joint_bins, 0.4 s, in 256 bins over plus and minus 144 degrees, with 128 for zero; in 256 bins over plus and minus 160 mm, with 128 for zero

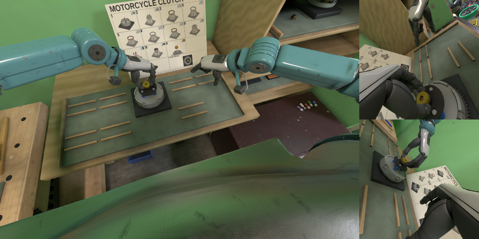R joints 45 69 -54 124 49 -41 11, 469 -232 125, 32 0 -95, 67 70 23, 64, tips 15 -7 124, 15 100 125, 7 44 74. L joints 90 23 -98 87 87 -43 -3, 510 -1 116, 0 1 -100, -39 92 1, 23, tips 15 -27 124, 24 -65 125, 6 -66 125. Torso joints 354. Base. Camera 113 -19 531, 44 -14 -89, -29 -96 0

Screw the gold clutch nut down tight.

128 128 128 128 128 128 128 169 128 128 128 128 128 128 128 128 128 122 119 140 106 145 104 78 22 128 132 129 129 126 129 128 127 129 128 128 128 128
